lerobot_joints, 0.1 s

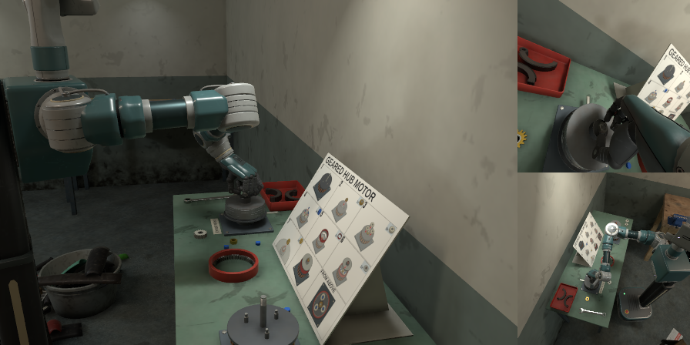R joints 94 15 -114 99 62 -92 134, 537 -13 92, 0 0 -100, 70 -71 0, 14, tips 18 26 107, 17 67 108, 6 43 74, -10 40 66, -21 39 60. Torso joints 736. Base. Camera -41 -1104 585, 47 82 -32, 87 -50 1
{"j1.pos": 94.3, "j2.pos": 15.5, "j3.pos": -113.8, "j4.pos": 99.1, "j5.pos": 62.1, "j6.pos": -91.8, "j7.pos": 133.8, "grip.pos": 14, "thumb_x.pos": 17.6, "thumb_y.pos": 26.4, "thumb_z.pos": 106.5, "index_x.pos": 17.4, "index_y.pos": 66.9, "index_z.pos": 108.0, "middle_x.pos": 6.5, "middle_y.pos": 43.1, "middle_z.pos": 74.2, "ring_x.pos": -9.9, "ring_y.pos": 40.3, "ring_z.pos": 65.6, "little_x.pos": -21.1, "little_y.pos": 38.7, "little_z.pos": 59.8, "t1.pos": 736.2, "forward.pos": 0.0, "left.pos": 0.0, "turn_left.pos": 0.0}

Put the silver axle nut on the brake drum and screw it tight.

{"j1.pos": 97.5, "j2.pos": 22.4, "j3.pos": -118.3, "j4.pos": 107.7, "j5.pos": 51.3, "j6.pos": -75.6, "j7.pos": 115.0, "grip.pos": 15, "thumb_x.pos": 17.5, "thumb_y.pos": 26.1, "thumb_z.pos": 105.8, "index_x.pos": 17.4, "index_y.pos": 67.0, "index_z.pos": 108.1, "middle_x.pos": 6.5, "middle_y.pos": 43.1, "middle_z.pos": 74.3, "ring_x.pos": -10.0, "ring_y.pos": 40.4, "ring_z.pos": 65.4, "little_x.pos": -20.8, "little_y.pos": 38.6, "little_z.pos": 59.8, "t1.pos": 737.8, "forward.pos": 0.0, "left.pos": -0.1, "turn_left.pos": 0.0}
